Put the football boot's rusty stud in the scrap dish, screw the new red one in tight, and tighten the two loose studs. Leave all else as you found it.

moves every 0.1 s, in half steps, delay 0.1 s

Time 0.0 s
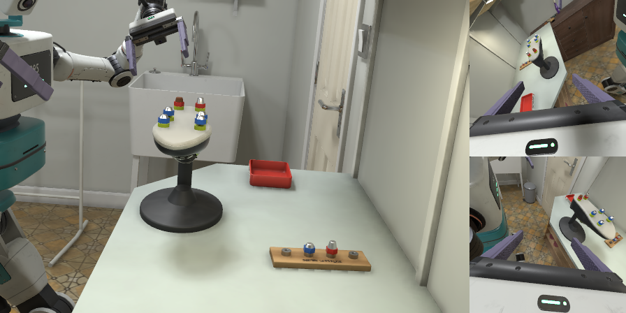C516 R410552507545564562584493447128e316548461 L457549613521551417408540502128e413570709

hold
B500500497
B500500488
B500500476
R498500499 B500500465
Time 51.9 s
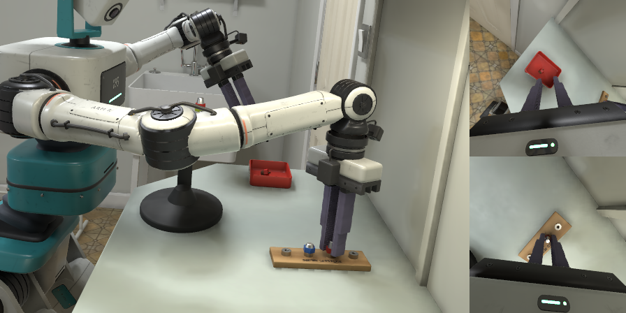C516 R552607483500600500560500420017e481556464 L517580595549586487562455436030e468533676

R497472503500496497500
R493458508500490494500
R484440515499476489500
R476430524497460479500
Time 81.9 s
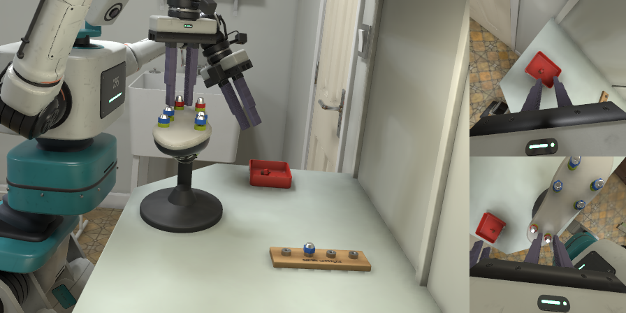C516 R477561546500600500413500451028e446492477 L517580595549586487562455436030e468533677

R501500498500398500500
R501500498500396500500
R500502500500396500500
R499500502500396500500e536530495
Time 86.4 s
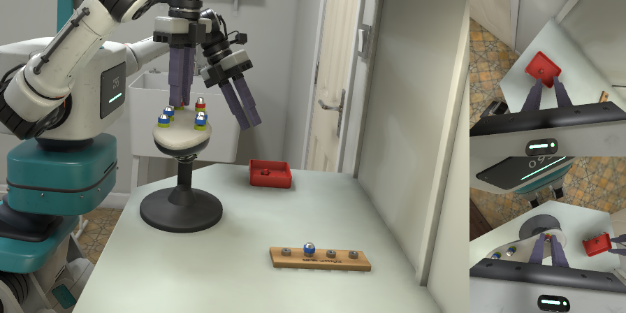C516 R477561546500600500571501571017e457500474 L517580595549586487562455436030e468533676

R500500503501600498500
R500500503500600500500e460468513
R500500503500600500500
R500500503498602499500e470478511
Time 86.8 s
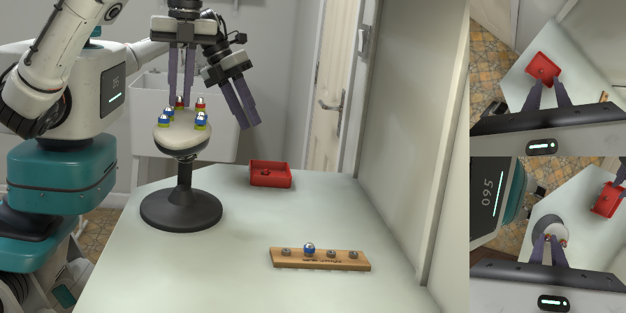C516 R477561546499600500600501501017e449494476 L517580595549586487562455436030e468533676

R500500503500602500500e483488507
R500500503500600500500e492494503
R500500503498600499500e499500502
R500500503500600500500e504504498
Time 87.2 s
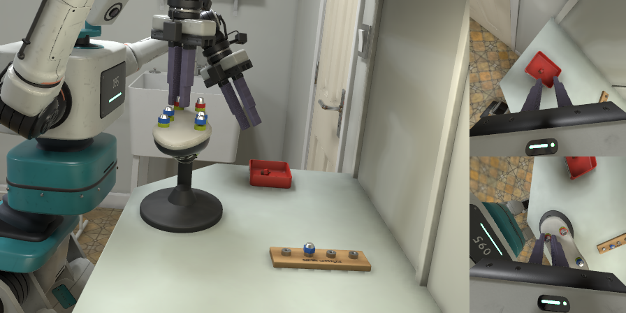C516 R476561546500600500578500438017e447492477 L517580595549586487562455436030e468533676

R502500501500592500500e501500498
R502500501500558500500
hold
hold
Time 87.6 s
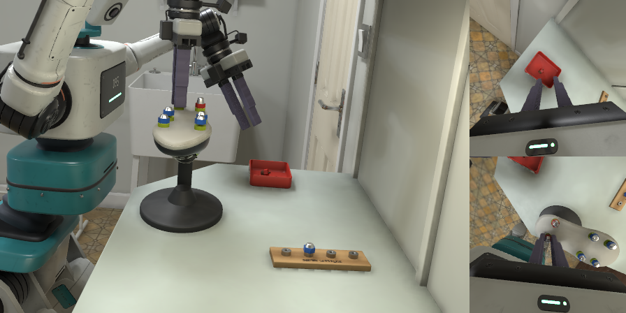C516 R476561546500600500526500403017e446492477 L517580595549586487562455436030e468533677

hold
R502500501500510500500e503502500
R502500501500522500500e507504498
R502500501501526498500e510506495
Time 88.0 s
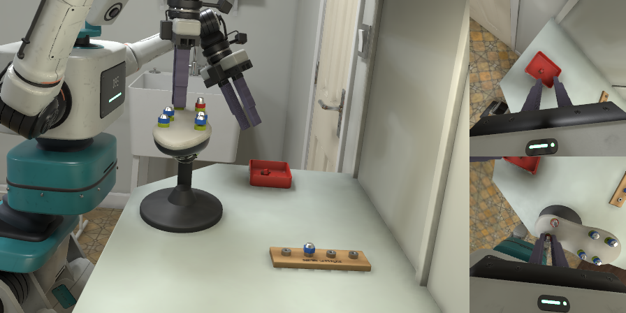C516 R476561546499600500522500402017e447492477 L517580595549586487562455436030e468533677

R502500501501526498500
R502500501500526500500
R502500501500526500500
R502500501500526500500e500502500
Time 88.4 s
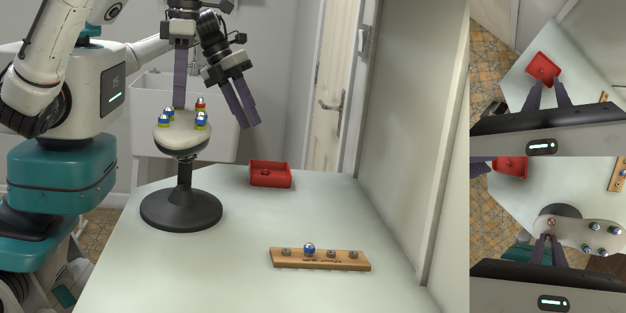C516 R476561546500600500502500400017e447492477 L517580595549586487562455436030e468533677

R502500501500524500500e511508496
R500500500500496500500e497498500
hold
hold
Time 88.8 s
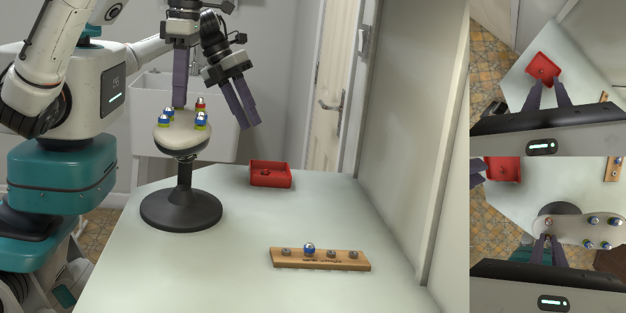C516 R477561546500600500496500400017e446492477 L518580595549586487562455436030e468533677

hold
hold
R500500500500500500511
hold
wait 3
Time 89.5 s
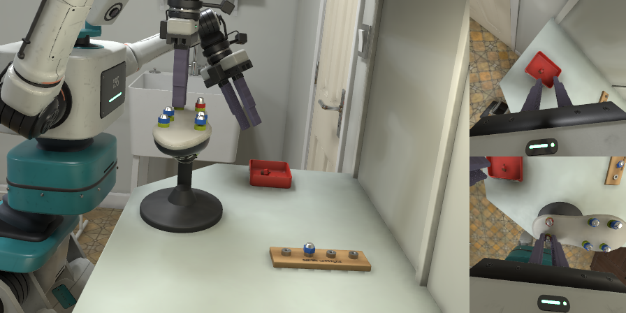C516 R477561546500600500496500400028e447492477 L517580595549586487562455436030e468533677

hold
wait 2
R500494500500486500500
R500484500500468500500
R500474500500444500500
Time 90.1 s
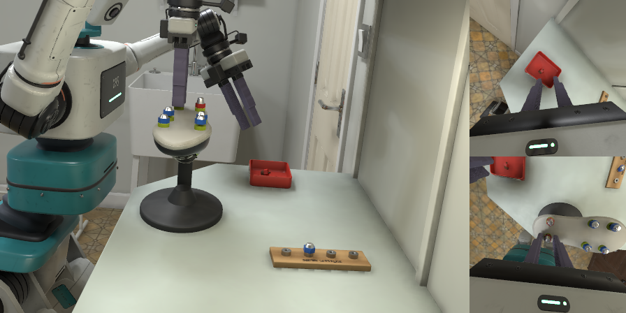C516 R476560546500600500504500400028e447492477 L517580595549586487562455436030e468533677

R500466497500422500500
R499470489500410500500e524520484
R499480480500406500500e522524477
R498490475500404500500e525530471
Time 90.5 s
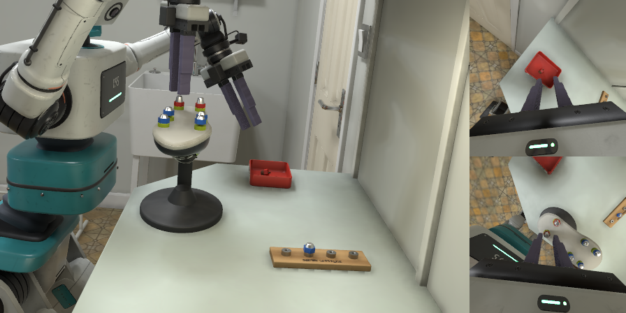C516 R476553544500600500567500426028e453497473 L517580595549586487562455436030e468533677

R498498469500404500500e526536467
R496502465500402500500e524538466
R496502465500402500500e522538469
R496500465499404502500e521538473
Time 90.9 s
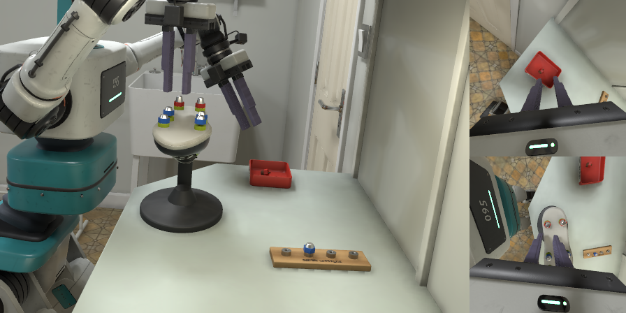C516 R476553537501600500598499483028e457504467 L517580595549586487562455436030e468533677

R499500465499404502500e515532473
R498502466500402500500e499520473
R496502465498402499500e487510473
R496500465497402500500e483506474
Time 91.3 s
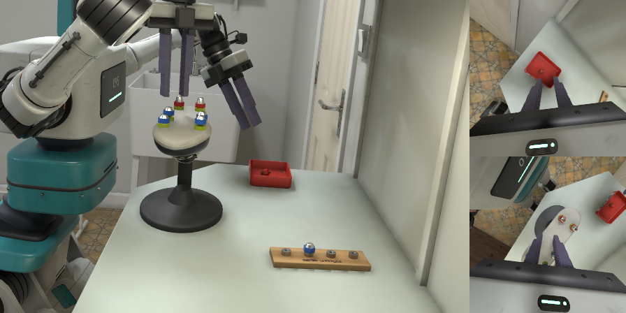C516 R475553529500600501584499554028e460510461 L518580595549586487562455436030e468533677

R496500465499404502500e484508476
R498500466500408500500e483510474
R498500469500414500500e486510477
R497500476500434500500e486504485
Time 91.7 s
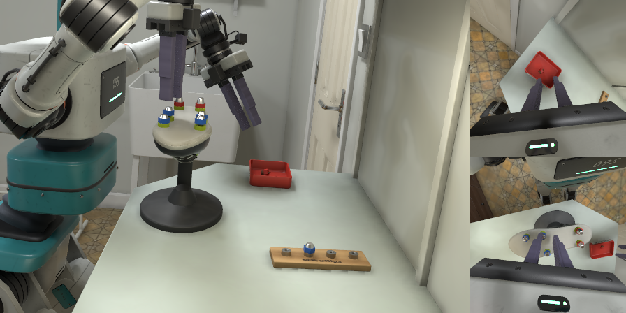C516 R474553522500600501527499596028e456513454 L517580595549586487562455436030e468533677

R499502486500458500500e492502491
R500500494498480499500
hold
R500502500
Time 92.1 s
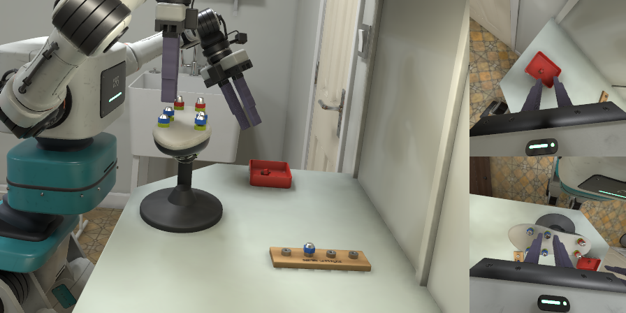C516 R474553519501600500500500600028e454513452 L517580595549586487562455436030e468533677

R500502500499500502500
hold
hold
R500506500
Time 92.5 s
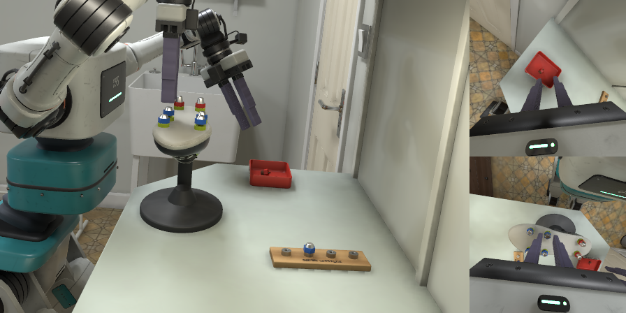C516 R474553519500600500500500600028e454513452 L517580595549586487562455436030e468533677

R500514500
R501524498
R501528498
R498522499
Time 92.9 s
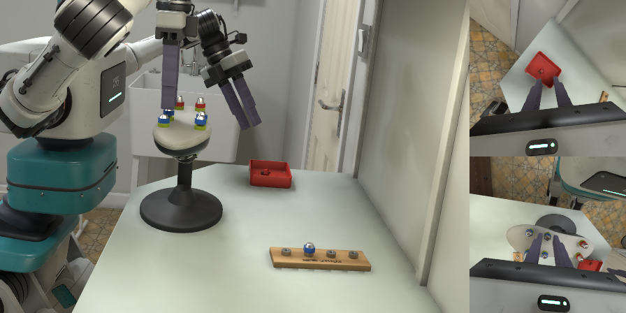C516 R474558519500600500500500600028e455516451 L517580595549586487562455436030e468533677

R500514500
R500506500
hold
hold
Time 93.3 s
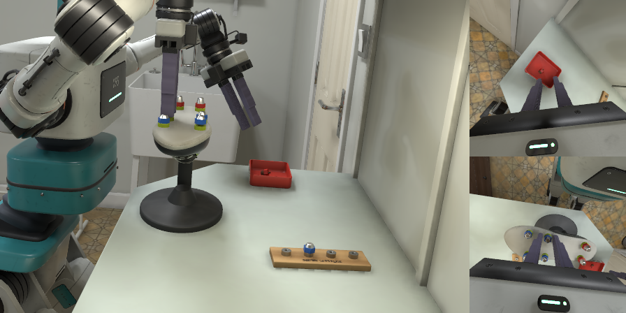C516 R474560519500600500500500600028e455516450 L517580595549586487562455436030e468533677

R500500500500500500472
hold
hold
hold
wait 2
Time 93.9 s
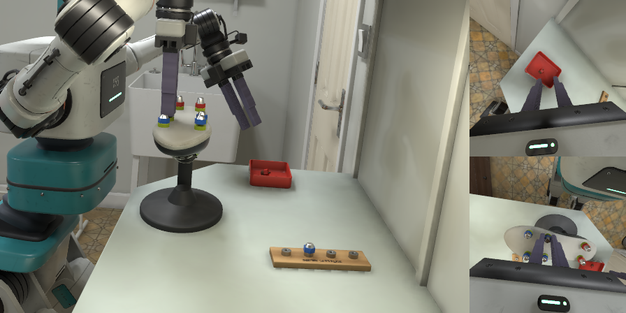C516 R474560519500600500500500600017e455516450 L517580595549586487562455436030e468533677

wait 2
R500500500500544500500e484488497
R500500500500588500500
R500500500500602500500e472476499
R500500500500604500500
